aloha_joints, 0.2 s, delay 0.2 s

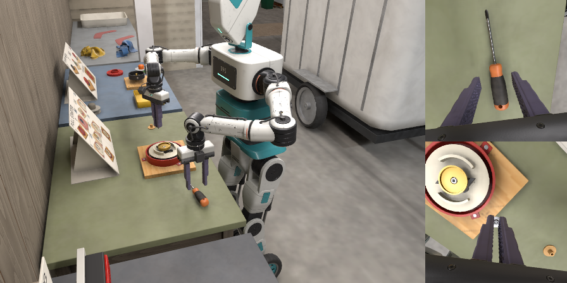R joints 88 34 -83 108 -90 96 -130, 420 -120 988, -1 0 -100, 39 -92 0, 9. L joints 80 62 -86 112 84 -87 -43, 421 290 918, 0 0 -100, -100 4 0, 56. Torso joints 399. Base. Camera 885 1314 1745, -40 -77 -50, -89 46 0
[1.396, 1.080, -1.509, 1.947, 1.459, -1.513, -0.746, 0.44, 1.535, 0.600, -1.454, 1.883, -1.565, 1.677, -2.264, 0.07, 0.399, 0.000, 0.000, 0.000]

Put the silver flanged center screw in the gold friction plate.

[1.396, 1.081, -1.509, 1.947, 1.459, -1.512, -0.746, 0.44, 1.517, 0.300, -1.486, 1.659, -1.614, 1.643, -2.487, 0.00, 0.399, 0.000, 0.000, 0.000]
